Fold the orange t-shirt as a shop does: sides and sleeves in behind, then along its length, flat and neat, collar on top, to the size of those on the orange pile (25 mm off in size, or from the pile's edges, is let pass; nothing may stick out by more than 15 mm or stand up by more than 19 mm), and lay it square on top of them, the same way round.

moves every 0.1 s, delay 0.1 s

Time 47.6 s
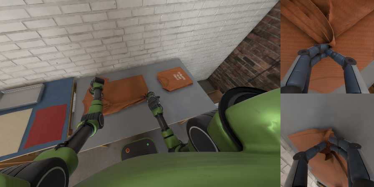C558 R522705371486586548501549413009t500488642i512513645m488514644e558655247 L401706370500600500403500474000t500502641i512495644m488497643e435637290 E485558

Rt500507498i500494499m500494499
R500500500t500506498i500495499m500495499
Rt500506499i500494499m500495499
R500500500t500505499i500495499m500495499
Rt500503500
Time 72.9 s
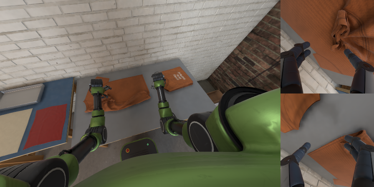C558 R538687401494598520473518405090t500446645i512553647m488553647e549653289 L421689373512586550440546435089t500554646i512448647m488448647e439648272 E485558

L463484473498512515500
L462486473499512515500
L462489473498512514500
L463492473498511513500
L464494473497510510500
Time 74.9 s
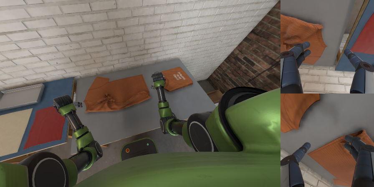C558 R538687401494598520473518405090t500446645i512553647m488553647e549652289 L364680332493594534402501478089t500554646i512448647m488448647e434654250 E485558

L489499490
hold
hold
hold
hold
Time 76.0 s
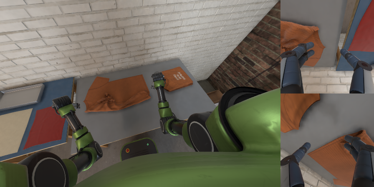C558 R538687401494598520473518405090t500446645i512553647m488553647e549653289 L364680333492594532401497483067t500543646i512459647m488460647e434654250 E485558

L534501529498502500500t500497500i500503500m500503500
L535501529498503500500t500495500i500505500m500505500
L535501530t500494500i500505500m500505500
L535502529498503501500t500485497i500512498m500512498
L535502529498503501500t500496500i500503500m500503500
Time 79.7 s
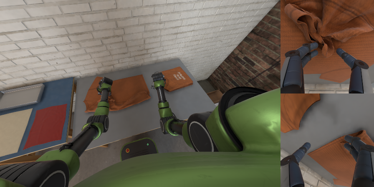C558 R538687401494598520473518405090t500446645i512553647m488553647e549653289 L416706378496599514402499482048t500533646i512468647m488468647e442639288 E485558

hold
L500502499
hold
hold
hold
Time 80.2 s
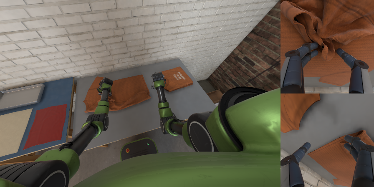C558 R538687401494598520473518405090t500446645i512553647m488553647e549653289 L416708378497599513402500481048t500533646i512468647m488468647e442638289 E485558

hold
Lt500497499i500503499m500503499
Lt500490498i500507499m500508499
Lt500484496i500512498m500512498
Lt500485496i500512498m500512498
Lt500487497i500512498m500511498
L500500499t500495500i500506499m500506499
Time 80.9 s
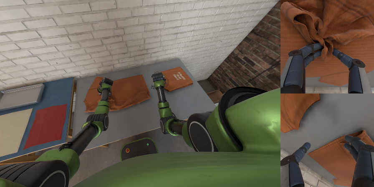C558 R538687401494598520473518405090t500446645i512553647m488553647e549653289 L416708378497599513402500481021t500518642i512479645m488480645e442638289 E485558

Lt500499501i500503500m500503500
Lt500502502i500500501
Lt500503502m500499501
Li500499501m500499501
Lt500504501i500498501m500497501
Lt500502501m500498501
Lt500497500i500502500m500502500
Lt500491498i500506499m500506499
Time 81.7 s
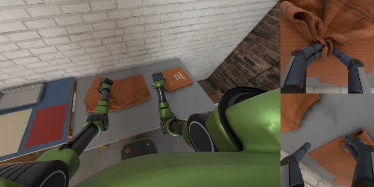C558 R538687401494598520473518405090t500446645i512553647m488553647e549653289 L416708378497599513402500481020t500519644i512482646m488482646e442638289 E485558

Lt500489496i500508498m500508498
Lt500488495i500510497m500510497
Lt500491497i500508498m500508498
L499500499t500493498i500507498m500507498
Lt500494498i500506498m500506498
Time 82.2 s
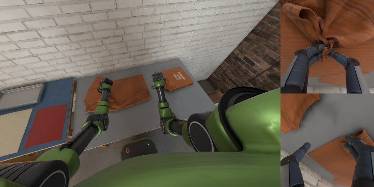C558 R538687401494598520473518405090t500446645i512553647m488553647e549653289 L416708378497599513402500481000t500506640i512490644m488491643e442638289 E485558

Lt500493498i500507498m500506498
Lm500506498
Li500508497
Lt500493497i500509497m500507498
Lt500492497
hold
Li500509497m500508497
Lt500491496
Li500510496
Lm500509497
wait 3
Li500510496m500509496
L500498498
L499494497
L498487495501499500500
L496479492502499501500
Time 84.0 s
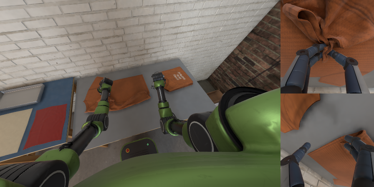C558 R538687401494598520473518405090t500446645i512553647m488553647e549653289 L416708378497599513402500481000t500506642i512491645m488493645e441638289 E485558

L495472489503498501500
L494466485504498501500
L494463482504498501500
L493462480504498501500
L493463478504498501500
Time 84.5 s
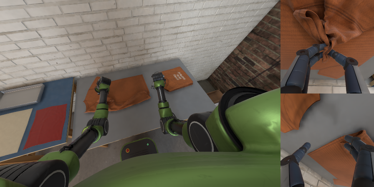C558 R538687401494598520473518405090t500446645i512553647m488553647e549653289 L414698374496598517402499479000t500506642i512491645m488493645e441643282 E485558

L493465476504498501500
L493466473504498501500
L493466471505498501500
L493466468505498501500
L493468465506499501500
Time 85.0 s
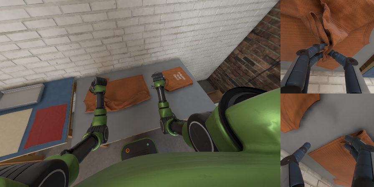C558 R538687401494598520473518405090t500446645i512553647m488553647e549653289 L411684366494597523403499476000t500506642i512491645m488493645e441648273 E485558

L494470463506499502500
L495473462505499502500
L496477461505499501500
L496481461504499501500
L497485460503499500500
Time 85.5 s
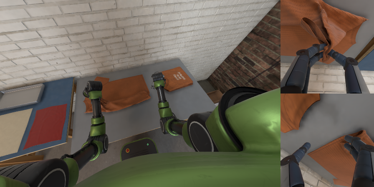C558 R538687401494598520473518405090t500446645i512553647m488553647e549652289 L409673352492595530403499475000t500506642i512491645m488493645e442653261 E485558

L498488459
L499490457501499500500
L500491455
L501492454
L502494454
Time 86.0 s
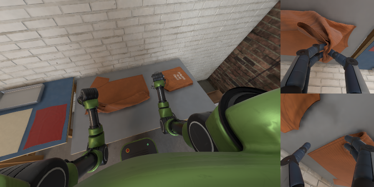C558 R538687401494598520473518405090t500446645i512553647m488553647e549652289 L408668336491594533403500474000t500506642i512491645m488493645e444656247 E485558

L502496455499500500500
L503498456498500500500
L504502457497500499500
L505507458495500499500
L506512458494500499500
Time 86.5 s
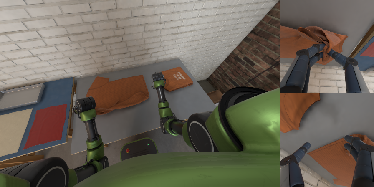C558 R538687401494598520473518405090t500446645i512553647m488553647e549652289 L409666319491594532404500474000t500506642i512492645m488493645e446657233 E485558

L506516459493500499500
L506520460493500498500
L506522461493500498500
L507524463493500498500
L508525465493500498500
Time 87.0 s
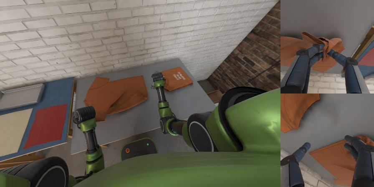C558 R538687401494598520473518405090t500446645i512553647m488553647e549652289 L411673304493597524404500474000t500506642i512492645m488493645e450655219 E485558

L509526467492500498500
L509528469492500498500
L508530471492500498500
L508529474492500498500
L507526478493500498500
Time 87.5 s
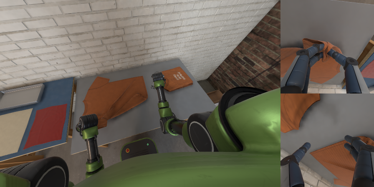C558 R538687401494598520473518405090t500446645i512553647m488553647e549652289 L414684291496599514403500474000t500506642i512492645m488493645e452653207 E485558

L506522483495500498500
L504516488496500499500
hold
L501504496
hold
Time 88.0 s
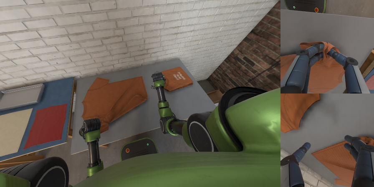C558 R538687401494598520473518405090t500446645i512553647m488553647e549652289 L416692285498600507403500474000t500506642i512492645m488493645e453651202 E485558

hold
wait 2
R496499497499499499500t500507500i500494500m500494500
R491499496498498499500t500512500i500489500m500489500
R484499493496498498500t500512500i500489500m500489500
R478500491495497498500t500512500i500489500m500489500
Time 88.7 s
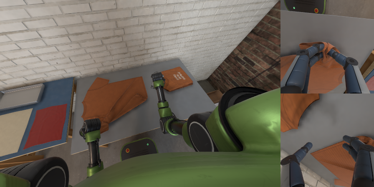C558 R537687401495598519474517405076t500454646i512546647m488546647e548652290 L416692284498600506404499474000t500506642i512492645m488493645e453651202 E485558

R472500488493496498500t500502500i500499500m500499500
R468501487492495497500t500507499i500495499m500494499
R465501485491495497500t500501500i500499500m500499500
R464502484491495497500t500507499i500495499m500495499
R465502484490495497500t500501500i500497500m500497500
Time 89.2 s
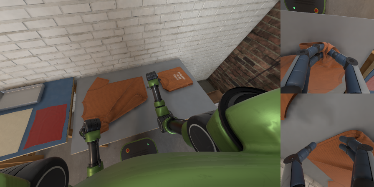C558 R525688396498600509480508402059t500462645i512539646m488539646e545651292 L416692284498600506404499474000t500506642i512492645m488493645e453651202 E485558

R465503484490495497500t500505500i500496500m500496500
R466504484489496497500t500498500i500499500m500499500
R466506484488497497500
R466509484487498497500t500497500
R467511483487498497500
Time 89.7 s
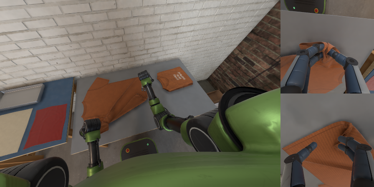C558 R512690390502600494485495401055t500464645i512536646m488536646e540649296 L416692284498600506404499474000t500506642i512492645m488493645e453651202 E485558

R470513484488498497500
R474512485489498497500
R479511488491499498500
R484508491493499499500
R491505494
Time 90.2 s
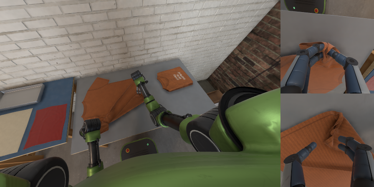C558 R501695384506598479487480403056t500463645i512536646m488536646e534646301 L416692284498600506404499474000t500506642i512492645m488493645e453651202 E485558

hold
R498500498
R500500498500500500500
hold
hold
R500500499t500499500i500501500m500501500
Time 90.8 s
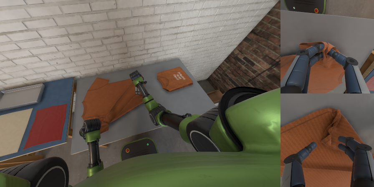C558 R499696383506597477487477403056t500463645i512536646m488536646e532645302 L416692284498600506404499474000t500506642i512492645m488493645e453651202 E485558

R499501498501499500500
R497502497502498501500
R497503495503498501500
R496503495503498501500
R497504494503498501500
R497505495504498502500
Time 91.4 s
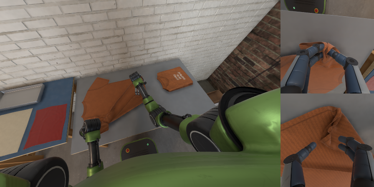C558 R498697382506598479489480403057t500462645i512537646m488537646e533646300 L416692284498600506404499474000t500506642i512492645m488493645e453651202 E485558

R497506495504497502500
R497505495504497502500
R497505495503497501500
R497506495503497501500
R497506496504498501500
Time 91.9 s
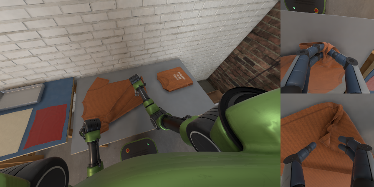C558 R497699380505599484493484401057t500462645i512537646m488537646e534648296 L416692284498600506404499474000t500506642i512492645m488493645e453651202 E485558

R498506496504497502500
R498506496504498502500
R499506497503498502500
R499507497503498501500
R499508497503498501500
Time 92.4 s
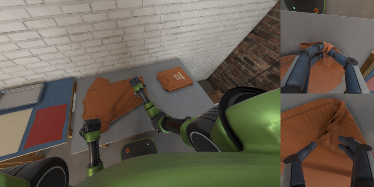C558 R495701379503599489497489401057t500462645i512537646m488537646e535650293 L416692284498600506404499474000t500506642i512492645m488493645e453651202 E485558

R499508497
R500507498502499501500
R500507498
R500507498502500501500
R500507498502500501500
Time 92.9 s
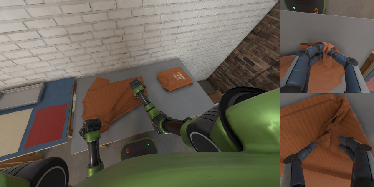C558 R495705379503600492499492400057t500462645i512537646m488537646e536651291 L416692284498600506404499474000t500506642i512492645m488493645e453651202 E485558

R500507499502499501500
R500507498502499500500
R500507499
R500506499502500500500
R500504499
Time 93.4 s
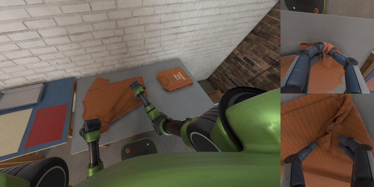C558 R495708379502600494500494400057t500462645i512537646m488537646e537651289 L416692284498600506404499474000t500506642i512492645m488493645e453651202 E485558

hold
hold
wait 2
Rt500502500i500498500m500498500
R501500499t500505500i500496500m500496500
Rt500511498i500492499m500492499
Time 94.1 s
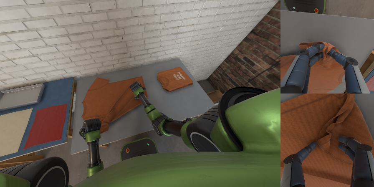C558 R495709379502600495499495400056t500463645i512536646m488536646e537651289 L416692284498600506404499474000t500506642i512492645m488493645e453651202 E485558

Rt500516497i500488498m500488498
Rt500514497i500488498m500488498
Rt500509499i500491499m500491499
Rt500503500i500495500m500495500
R500500499t500499501i500499501m500499501
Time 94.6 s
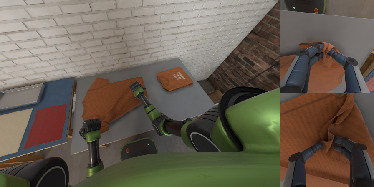C558 R495709378502600495499495400026t500480642i512523644m488523644e537651289 L416692284498600506404499474000t500506642i512492645m488493645e453651202 E485558

Rt500494502i500504501m500504501
Rt500491503i500507502m500506502
Rt500492502m500507501
Rm500506501
Rt500499501i500501501m500502501
Rt500503500i500497500m500497500
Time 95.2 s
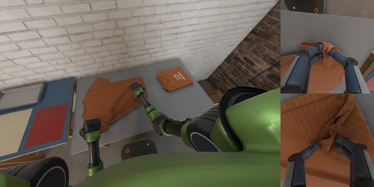C558 R495709378502600495499495400039t500472645i512527646m488528646e537651289 L416692284498600506404499474000t500506642i512492645m488493645e453651202 E485558

R501500498t500507499i500494499m500493499
Rt500510497i500492498m500491498
hold
Rt500507498i500494499m500493499
Ri500495499
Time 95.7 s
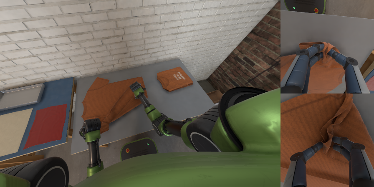C558 R495709378502600495499495400022t500482643i512521645m488521645e537651289 L416692284498600506404499474000t500506642i512492645m488493645e453651202 E485558

Rt500507499i500493499m500493499
Rt500507498i500493498m500493498
Rt500508498i500493498m500492498
Rt500506499i500494499m500493499
R500500498t500505499i500495499
